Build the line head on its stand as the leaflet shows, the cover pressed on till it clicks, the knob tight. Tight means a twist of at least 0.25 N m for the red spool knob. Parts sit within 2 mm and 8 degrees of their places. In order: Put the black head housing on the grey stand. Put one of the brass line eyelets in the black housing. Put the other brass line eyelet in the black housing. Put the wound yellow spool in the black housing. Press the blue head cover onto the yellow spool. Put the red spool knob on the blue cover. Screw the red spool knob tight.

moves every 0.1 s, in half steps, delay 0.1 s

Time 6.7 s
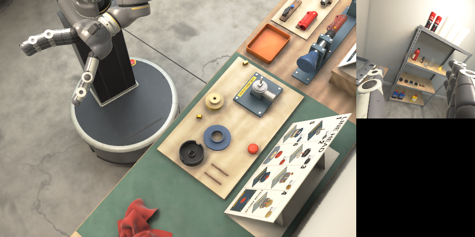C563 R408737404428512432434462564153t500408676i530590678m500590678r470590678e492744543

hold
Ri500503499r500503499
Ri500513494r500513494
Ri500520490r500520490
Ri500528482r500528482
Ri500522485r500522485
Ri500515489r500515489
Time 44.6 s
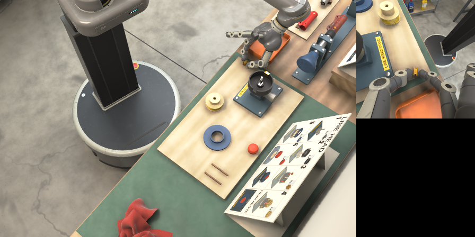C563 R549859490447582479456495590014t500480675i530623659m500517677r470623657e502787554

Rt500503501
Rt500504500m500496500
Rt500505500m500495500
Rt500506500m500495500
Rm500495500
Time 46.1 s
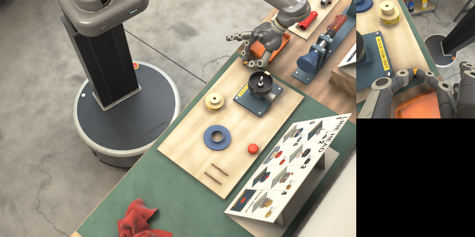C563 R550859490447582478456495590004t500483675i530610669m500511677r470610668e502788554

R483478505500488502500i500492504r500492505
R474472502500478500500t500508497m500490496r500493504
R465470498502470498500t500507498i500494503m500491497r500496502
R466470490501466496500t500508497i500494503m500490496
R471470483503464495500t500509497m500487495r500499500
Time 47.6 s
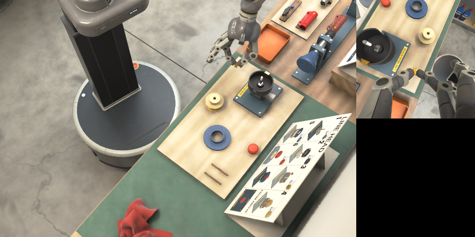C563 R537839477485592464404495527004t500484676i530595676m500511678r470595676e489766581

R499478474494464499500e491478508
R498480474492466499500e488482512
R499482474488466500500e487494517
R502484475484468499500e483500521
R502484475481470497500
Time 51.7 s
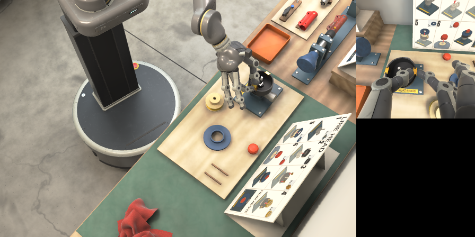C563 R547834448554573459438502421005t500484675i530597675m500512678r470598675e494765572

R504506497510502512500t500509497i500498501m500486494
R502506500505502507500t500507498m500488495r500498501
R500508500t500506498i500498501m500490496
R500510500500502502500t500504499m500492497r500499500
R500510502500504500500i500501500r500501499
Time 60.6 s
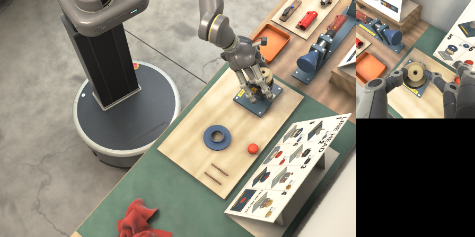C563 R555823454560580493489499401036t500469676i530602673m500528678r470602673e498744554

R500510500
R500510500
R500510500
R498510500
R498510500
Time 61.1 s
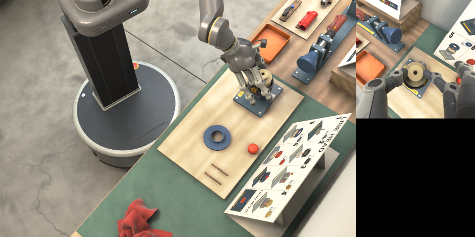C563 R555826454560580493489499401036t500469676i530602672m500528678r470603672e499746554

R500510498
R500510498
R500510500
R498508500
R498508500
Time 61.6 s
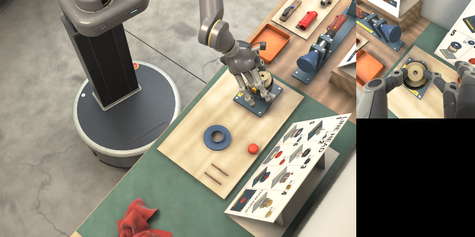C563 R555829454560580493489499401036t500469676i530602672m500528678r470603672e499748553

R500510500
R500512500
R500510500e504514499
R500508500
R500510500
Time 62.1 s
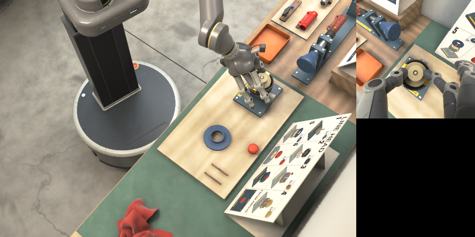C563 R555832454560580493489499401036t500469676i530602672m500528678r470603672e500750553

R498512500
R500510500
R500504500
Rt500504499m500493498r500499501
Rt500505499i500498502m500492498r500497502
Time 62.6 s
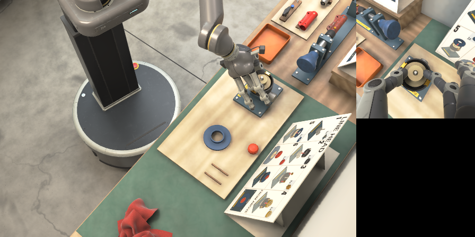C563 R555834454560579493489499401036t500469676i530602672m500528678r470603672e500751553

Rt500506499i500496503m500490497r500495503
Rt500505499i500496502m500492498r500496502
Rt500502500i500500499m500497500r500501500
R500502500502500498500t500499500i500503498m500501500r500503498
Rt500497500m500502500
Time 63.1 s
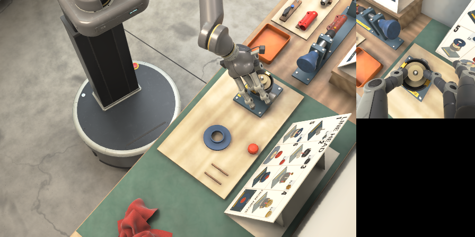C563 R555834454560579493489499401036t500469676i530599674m500528678r470600674e500751553

R500502500500500500500t500496500m500504500
Rt500496500m500504500
Rt500496500
Rt500496500m500503500r500501500
R500498502t500493500i500503498m500506500r500503498
R498480502t500488500i500512493m500511500r500512493
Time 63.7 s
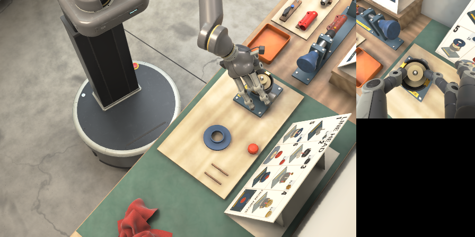C563 R555834454561579493489499401042t500466675i530602672m500532677r470603672e500751553

R495460495500502502500t500487501i500515490m500511501r500515490
R474462470502510510500t500492501i500514490m500505501r500516489e498478486
R452476445503516518500t500499500i500512491m500500501r500512491e505488471
R442488433504520522500t500503500m500498500r500508494e510496462
R444496433506522523500i500505496e513502455
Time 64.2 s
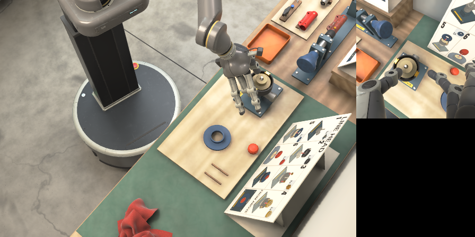C563 R547827446553584489480500402062t500455676i530621660m500541678r470622659e500747550

R447502438506522525500r500501499e513506455
R447506440506524525500r500501499e514514451
R449510440508524525500i500503497e513514447
R451516441510522523500e514518439
R451522441510522523500e513524435
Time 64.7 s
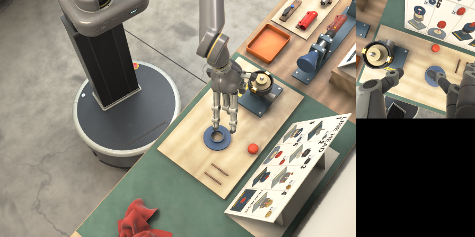C563 R532829429529595487459500409059t500458676i530621660m500540678r470623659e503749537

R452528443512522522500e510526431
R454538447514522522500e507530426
R457548449514522520500i500504496e505540426
R466556457511520516500
R477560472511516514500
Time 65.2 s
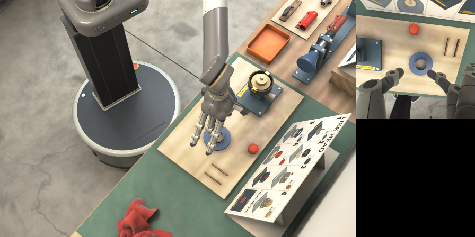C563 R519840414507600495440501420059t500458676i530622660m500540678r470623659e506757517

R487548486508510511500i500504496
R495532495503506506500
R500516500
hold
hold
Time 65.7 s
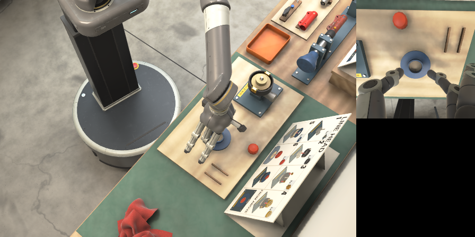C563 R516849411500600500434500425059t500458676i530622660m500540678r470623659e506765508

hold
hold
R500520500
R500538500i500503497e502528500
R500540500t500503499i500502498m500495499r500501499e502528500
R500528500t500502500i500503497m500498500r500502498e501522496
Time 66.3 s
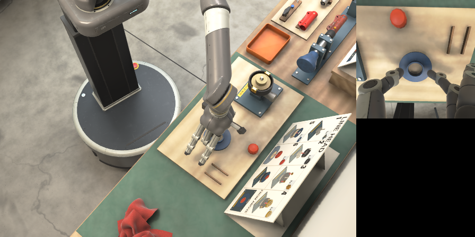C563 R516855411500600500434500425059t500458676i530621660m500540678r470623659e506768508

R500516500t500503500i500503497m500496500r500501499
Rt500500501i500504496m500500501r500502498
Rt500501501i500505496r500503497
hold
R500504500t500504500i500504496m500496500r500503497
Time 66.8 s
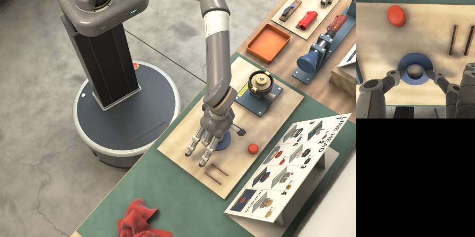C563 R517857411500600500434500425054t500460676i530622659m500537678r470622660e506770508

Rt500506500m500495500
hold
Rt500506500m500495500
Rt500503499m500497499r500503497
Rt500505498i500496504m500492498r500501499
Rt500507498i500493506m500490498r500496503
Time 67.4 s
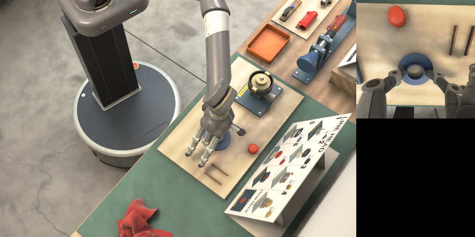C563 R517857411500600500434500425048t500463676i530625657m500534678r470621660e506770508

Ri500493506r500493506
Rt500506499i500492506r500492506
Ri500492506r500494504
R500500502i500492506
R505482507i500492505r500495503
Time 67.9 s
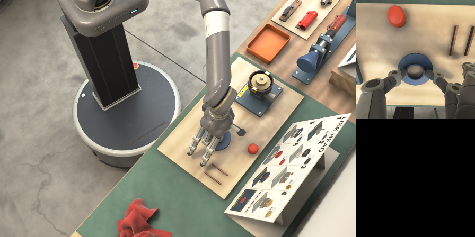C563 R517857411500600500434500425046t500464676i530614666m500533678r470610669e506770508

R515458516500496500500i500492505r500494504
R530440533500492500500i500492505r500493504
R545434549500488500500i500492505
R555432557500486502500i500492504e500464549
R557434561500484502500r500497501
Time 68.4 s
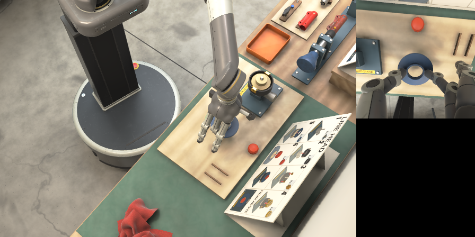C563 R525843420501600500440500420045t500464676i530602673m500533678r470602673e507762515

R558436563500482500500
R558438563502482500500i500496502r500496502
R560442563502482502500r500496502e492468536
R562446564502484502500e492476536
R565452568500484500500e492480538
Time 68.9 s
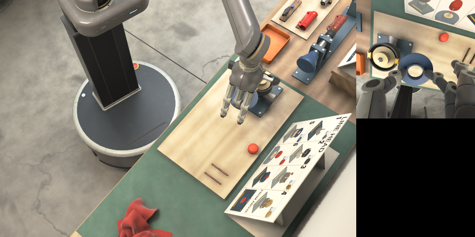C563 R541826437500600500454500411045t500464676i530595676m500533678r470597675e505752528

R565460570500484500500e492480534
R555490561502486500500e497498527
R545520547502490500500r500498500
R527534526502494500500
R508530509
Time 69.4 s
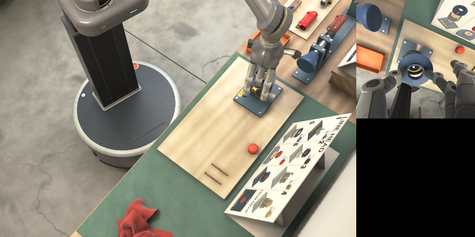C563 R556823454500600500465500406045t500464676i530594677m500533678r470595676e504750537

R498516500
hold
hold
R500500500
hold
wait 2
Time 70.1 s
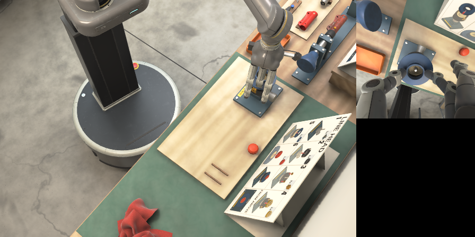C563 R557826454500600500466500406045t500464676i530594677m500533678r470594676e504752537

hold
R500502498
R500504498
R500508498
R500510500
R500510500
R500508500498498500500
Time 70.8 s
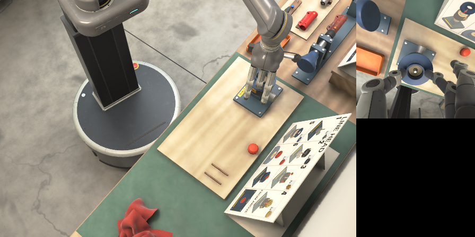C563 R557828454500600500466500406045t500464676i530594677m500533678r470594676e505753537

R498508500
R498510500500500500500
R500510500
R500510500
R500510500
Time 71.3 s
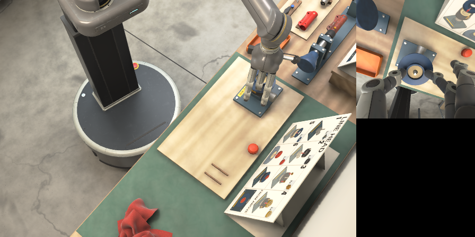C563 R557831454500600500466500406045t500464676i530594677m500533678r470594676e505755537

R500508500
hold
hold
R500508500
R500514500
R500518500
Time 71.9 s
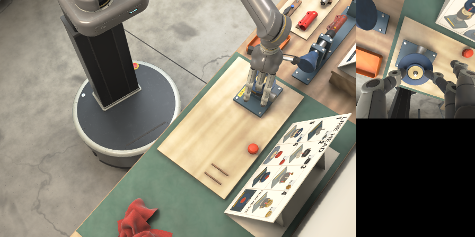C563 R557832454500600500466500406045t500464676i530594677m500533678r470594676e505755538

R500522500
R500524500
R500526500
hold
hold
R500514500e503518504
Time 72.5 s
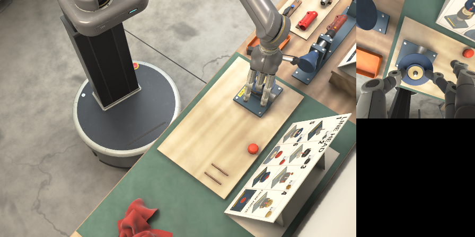C563 R557832454501600500466500406045t500464675i530594677m500533677r470594676e505755537

R500506500t500505499m500494499e501510504
R500502500t500502500m500498500
R500498500t500499500m500501500
Rt500498500m500502500
Rt500497500m500502500
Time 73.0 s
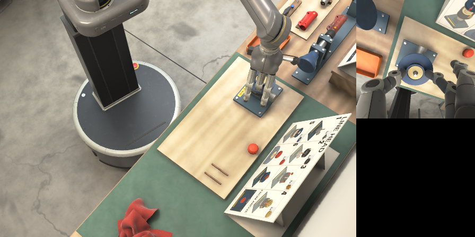C563 R557832454500600500466500406047t500463676i530594677m500534678r470594676e505756538

hold
Rt500499500i500502499m500501500r500502499
R500496498i500530480r500530481
R499478496t500503500i500528482m500495500r500528483
R498460488500502498500t500500501i500525483m500501500r500525484
R490462457500504498500t500503500i500508494m500496500r500508494
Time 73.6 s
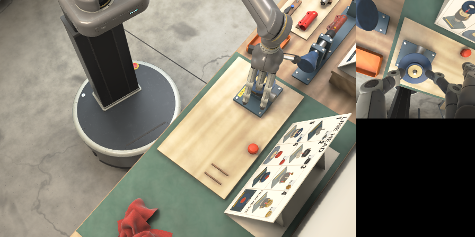C563 R557829453500600500466500406048t500462676i530619662m500533678r470619662e505755537

R486476421500506500500t500500501i500504497m500502500r500503497
R485494403502508502500t500501500e506508416
R483504400502508500500r500503497
R483512401500510498500
R483518403500510498500
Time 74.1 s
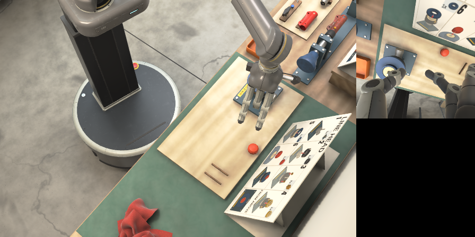C563 R553825430500600500460500409048t500463676i530624658m500535678r470621660e505753519

R486530405500510500500
R486540409498510498500
R486554417498510498500e487546425
R488564429500508498500e484552430
R493570446500508498500e484548446
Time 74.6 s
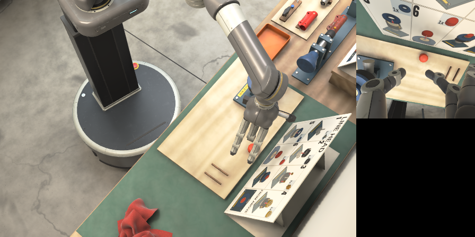C563 R549836406499600501451500413049t500463676i530624658m500535678r470622659e502762494

R496568466e489542471
R500554486498504498500
R499536496
R500518500
hold
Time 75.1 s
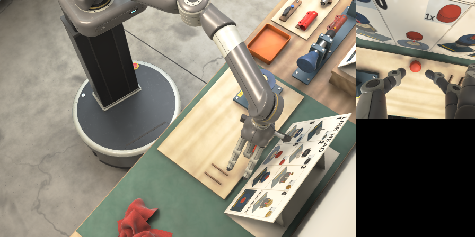C563 R548851399499600501447500415049t500463676i530624658m500535678r470622659e499772484

R500498500500500498500
R500498500
hold
hold
R500520500
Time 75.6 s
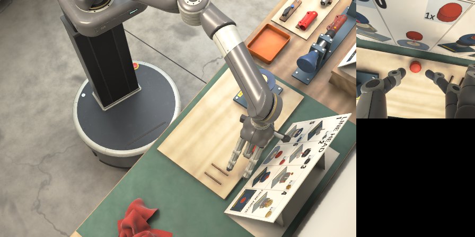C563 R548851399500600500447500415049t500463676i530624658m500535678r470622659e500772485

R498538500t500503500m500497501r500502498
R498538500t500503499i500500499m500497499
R498528500t500503500i500501499m500498500
R498514502t500503499i500501499m500497499
R500504500t500505499i500500499m500493499r500500499
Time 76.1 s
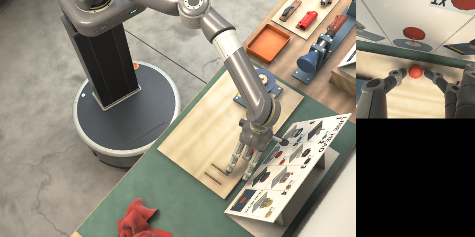C563 R547859399500600501447501415043t500466676i530621660m500532677r470621660e499776484

Rt500501500i500503497m500499500r500503497
Rt500499501i500504496m500501501r500505496
Rt500498501i500505496r500505496
Rt500503501i500505496m500497501r500505496
Rt500505500
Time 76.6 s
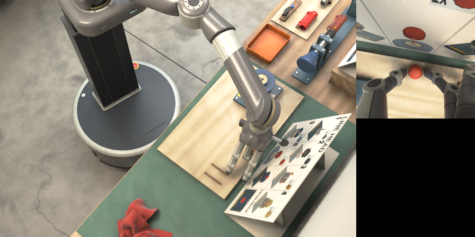C563 R548859399500600500447500415041t500467676i530622660m500531678r470624658e500776484

Rt500506500m500495500
Rt500502499m500498499
Rt500504499i500499500m500493498r500498502
Rt500506498i500496503m500489497r500494505
Rt500507497i500492506m500488496r500493506
Rt500509498i500493506m500488497r500492506
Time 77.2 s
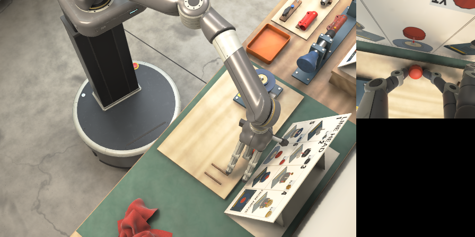C563 R548859399500600500447500415034t500470676i530619662m500527678r470623659e500776484

Ri500495504r500492506
Rt500508498i500497502m500488497r500492506
R498496500500498500500r500492505
R495478505500488500500r500492505
R492458510500474500500i500498501r500492505
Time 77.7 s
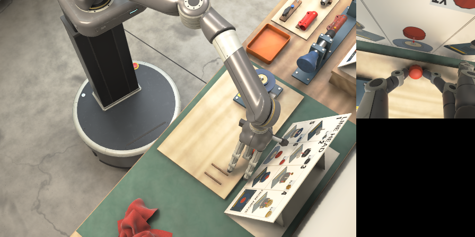C563 R547859399500600500448500415033t500471676i530609669m500527678r470611668e500776484

R485442519500450500500i500497502r500492505e512458532
R478436526500428500500i500496502r500492504
R480438536500418500500
R481442542500414502500
R486450545500414502500i500496502r500496502e500434547
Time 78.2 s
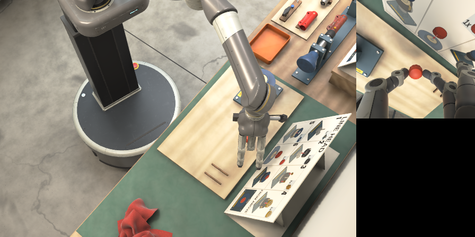C563 R543844405501600500499500400033t500471676i530605672m500527678r470599675e503761495

R490454546500412502500i500495502e496436545
R490460550500412502500e493436540
R493464552500414502500i500495502e488438539
R497468553500414502500i500495502e484438537
R501470555500414502500e481440534
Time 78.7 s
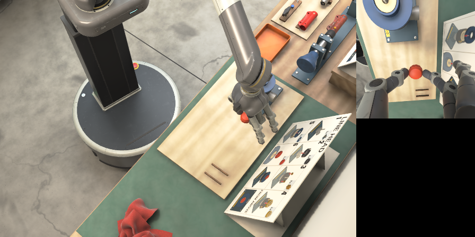C563 R540832419501600500574499433033t500471676i530599674m500527678r470595676e501742507

R501474555500414502500e479442530
R503476554500414502500e477446528
R508480557500414502500
R510484559500414502500
R513486561500414500500e474454523
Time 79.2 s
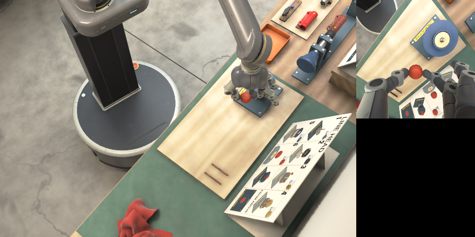C563 R541825434501600500599499511033t500471676i530595676m500527678r470595676e495726516

R517488562500414500500e475460523
R525494565500414500500e478468516
R533500561500416500500e483478509
R541506548500424500500e494494499
R546512531500434500500e506508489
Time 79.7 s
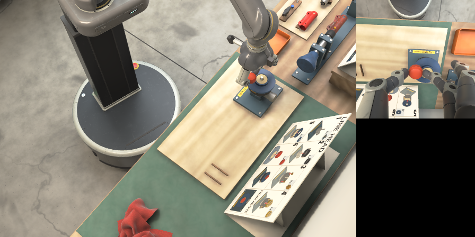C563 R547823452501600500558500582033t500471676i530595676m500527678r470595676e488715521

R540512509500452500500
R528510495500470500500
R511506494500486500500
R502502498
hold
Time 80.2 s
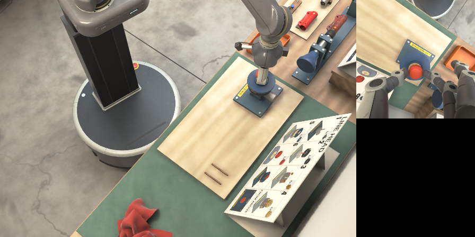C563 R556826455499600500520500598033t500471676i530595676m500527678r470595676e490718518

hold
hold
hold
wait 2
R502500498
R503500495
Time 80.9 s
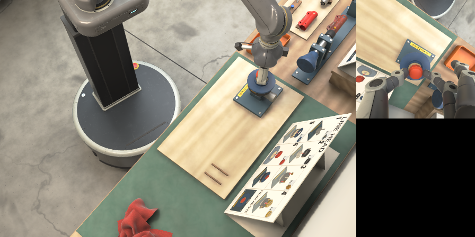C563 R556826455500600500521500598033t500471676i530595676m500527678r470595676e490718518

R503500495
R504502497
R502506500
R500508500
R498508500
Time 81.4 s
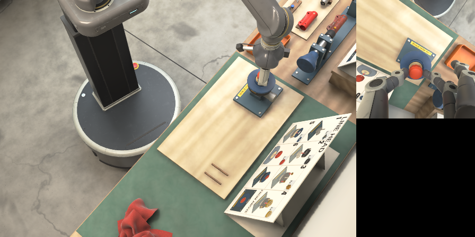C563 R557826454500600500521500598033t500471676i530595676m500527678r470595676e491719517

R498506500
R498506500
R500508500
R500508498
R500506500
